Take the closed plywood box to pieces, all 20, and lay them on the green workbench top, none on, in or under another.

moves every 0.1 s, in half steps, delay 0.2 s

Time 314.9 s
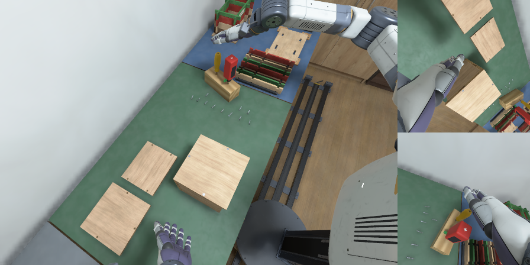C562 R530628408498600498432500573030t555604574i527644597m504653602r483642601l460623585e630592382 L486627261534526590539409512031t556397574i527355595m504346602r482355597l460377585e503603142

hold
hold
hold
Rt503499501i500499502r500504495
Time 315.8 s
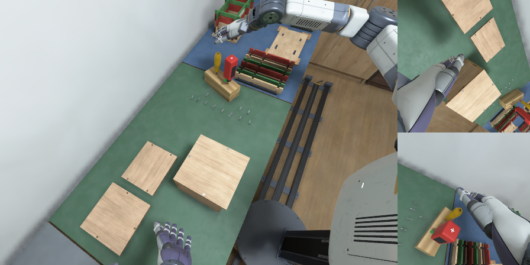C562 R530628411500600500431500573052t576562602i523623616m504635617r484634610l462620589e629592382 L486627261534526590539409512031t556397574i527355595m504346602r482355597l460377585e503603142

Rt454457504l506492507
Rt477480497i500495502r501493501l503495504
Rt490491497r500498500l502496503
hold
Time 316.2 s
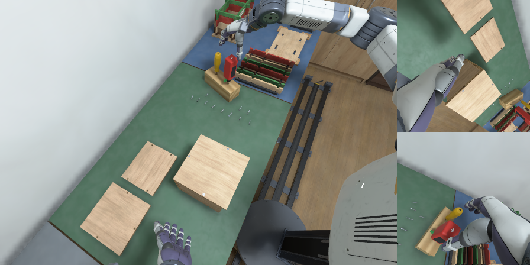C562 R530628411500600500431500573096t519491624i521606624m504607625r487608622l471607600e629592382 L486627261534526590539409512031t556397574i527355595m504346602r482355597l460377585e503603142

hold
hold
hold
hold
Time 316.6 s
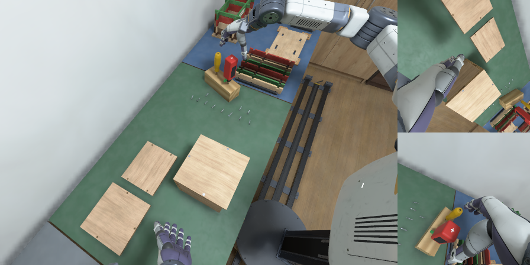C562 R530628411500600500431500573096t515488623i521606624m504607625r487607622l472604602e629592382 L486627261534526590539409512031t556397574i527355595m504346602r482355597l460377585e503603142

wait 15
R500518497t500516501i500485501m500489500r500489500l500492504
R500540497503500500500t500518501i500484501m500487500r500488500l500491505
R500568497503498500500t500515501i500487500m500488500r500488500l500492504
R502580499503498500500t500507500i500490500m500488500r500488500l500493503 L500500500
R502586499503498500500t500507500i500494500m500488500r500488500l500491503
R499582498i500495500m500495500r500495500l500491502
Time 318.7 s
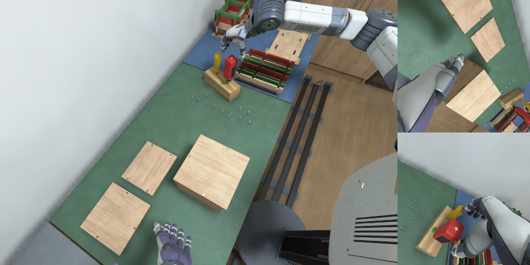C562 R530636410500600502431499572071t515505624i521589625m504593625r487593622l472595607e630595381 L486627261534526590539409512031t556397574i527355595m504346602r482355597l460377585e503603142

R499568498t500501500i500499500r500497500
R500550500t500507500i500496500m500499500
R500526500t500501500i500499500m500497500r500498500
R500510500t500507500i500496500e498496501
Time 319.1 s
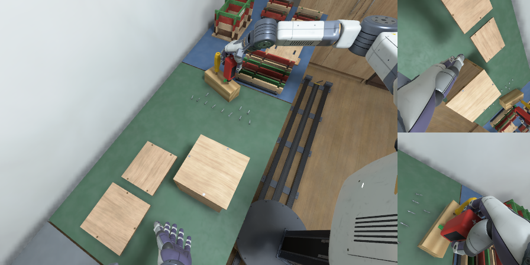C562 R530651410500600503430498572059t515510624i521583625m504585625r487584622l472585610e630598381 L486627261534526590539409512031t556397574i527355595m504346602r482355597l460377585e503603142

Rt500498500i500501500
Rt500504500i500495500m500495500r500495500l500496500
Rt500504500i500495500
Rt500504500m500495500r500495500l500497500
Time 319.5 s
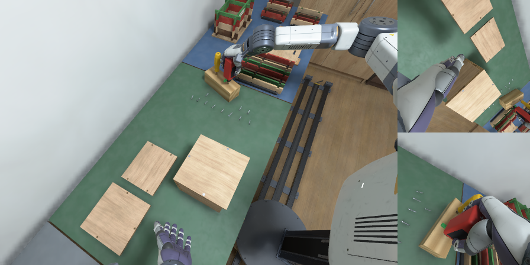C562 R530653410500600503430498572052t515514624i521580625m504582625r487583622l472585610e630598381 L486627261534526590539409512031t556397574i527355595m504346602r482355597l460377585e503603142

Rt500504500i500495500m500495500r500495500l500497500
Ri500495500m500495500r500495500l500496500
Rt500499500i500498500m500495500r500495500
Ri500501500m500495500r500495500l500496500
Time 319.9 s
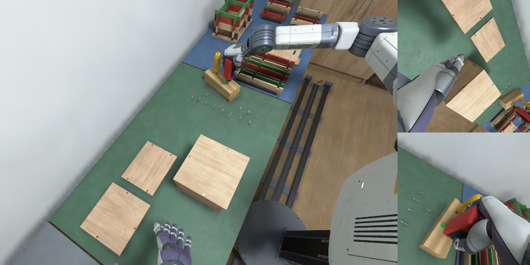C562 R530653410500600503430498572041t515519624i521574626m504574625r487575622l472579610e630598381 L486627261534526590539409512031t556397574i527355595m504346602r482355597l460377585e503603142

Rm500495500r500495500l500496500
Rt500509499i500495499m500499499r500496500l500493500
Rt501525494i500486497m500496498
Rt503539487i499479495m500491497
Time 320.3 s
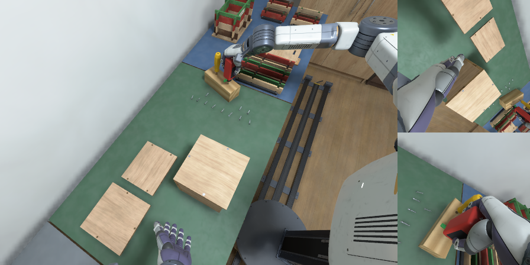C562 R530653410500600503430498572041t515517624i521575626m504571626r487569622l472574610e630598381 L486627261534526590539409512031t556397574i527355595m504346602r482355597l460377585e503603142

Rt504540485i499477493m500488496
Ri499475493m500486496r500498500l501498500
Rm500485495
hold
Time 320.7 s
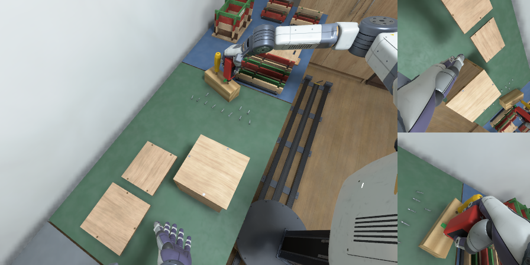C562 R530653410500600503430498572036t515522624i521574625m504573625r487567622l472569610e630598381 L486627261534526590539409512031t556397574i527355595m504346602r482355597l460377585e503603142

Rt504538485
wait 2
R500476500
R500450500
R498412501
R499396493
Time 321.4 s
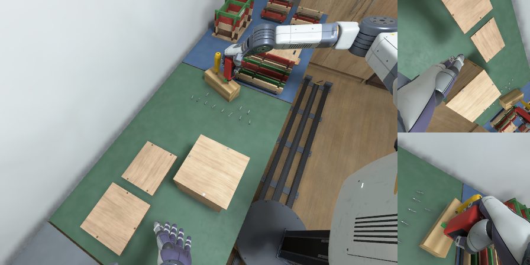C562 R530649410500600503430498572036t515522624i521574625m504573625r487566622l473568610e630597381 L486627262534526590539409512031t556397574i527355595m504346602r482355597l460377585e503603142

R496404464
R491430428
R486458401
R484468390
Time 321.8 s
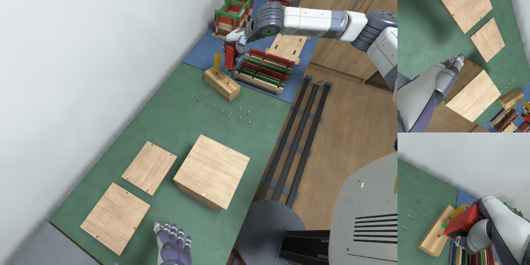C562 R529632402500600503430498572036t515522624i521574626m504572625r487566622l473568610e630593382 L486627261534526590539409512031t556397574i527355595m504346602r482355597l460377585e503603142

R484472387500496500500
R484468390500490500500e470498505
R485460394499480498500e467496505
R486452398499472498500e467494505
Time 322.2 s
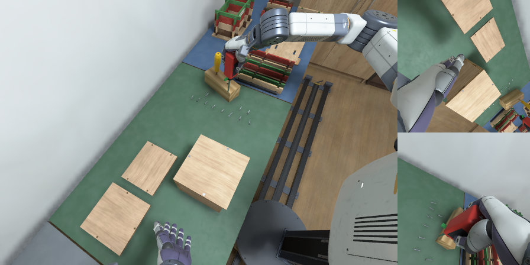C562 R527627384500600503429497570036t515522624i521574626m504572625r487566622l473568610e625594382 L486627261534526590539409512031t556397574i527355595m504346602r482355597l460377585e503603142

R490446411497464500500
R491444426497460500500
R492444438497458500500
R492444441499458498500
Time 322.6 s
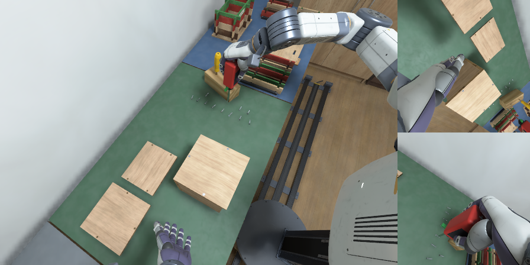C562 R525618366500600502415498553036t515522624i521574626m504572625r487566622l473568610e620593383 L486627261534526590539409512031t556397574i527355595m504346602r482355597l460377585e503603142

R492444441499458498500
R491444437499458498500
R490448427497460500500
R487452411498464501500
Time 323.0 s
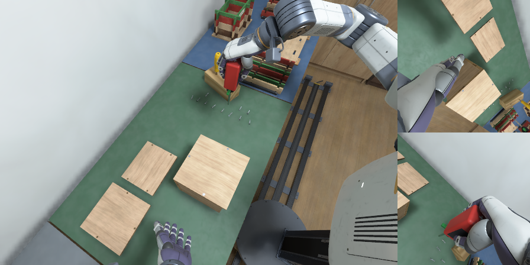C562 R523607353500600502403500525036t515522624i521574626m504572625r487566622l473568610e615591383 L486627261534526590539409512031t556397574i527355595m504346602r482355597l460377585e503603142

R487466395498474501500
R485480384500486500500
R483492380499494498500e402490484
R483498382
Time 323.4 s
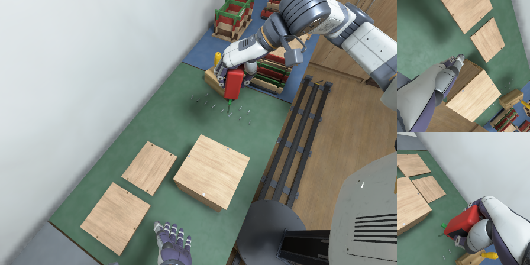C562 R521601336499600501401499510036t515522624i521574626m504572625r487566622l473568610e602590382 L486627261534526590539409512031t556397574i527355595m504346602r482355597l460377585e503603142

R485510394
R490522411 L502500499
R494534444
R499538474
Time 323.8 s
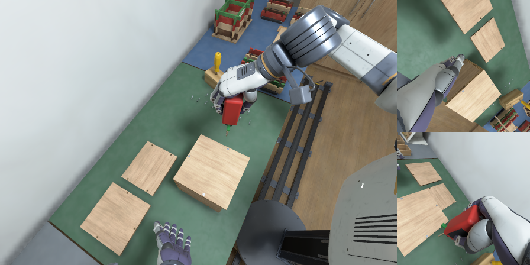C562 R517604314500600501400500509036t515522624i521574626m504572625r487566622l473568610e584589377 L486627261534526590539409512031t556397574i527355595m504346602r482355597l460377585e503603142

R500530494
hold
hold
hold
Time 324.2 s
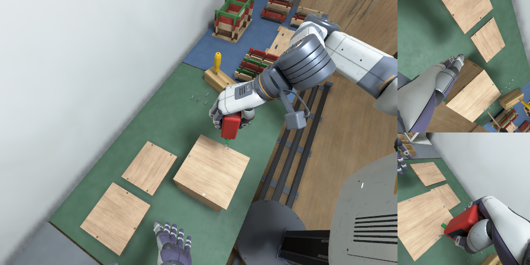C562 R517609313500600501400500509036t515522624i521574626m504572625r487566622l473568610e582592376 L486627261534526590539409512031t556397574i527355595m504346602r482355597l460377585e503603142

hold
hold
R510500499
R517502498
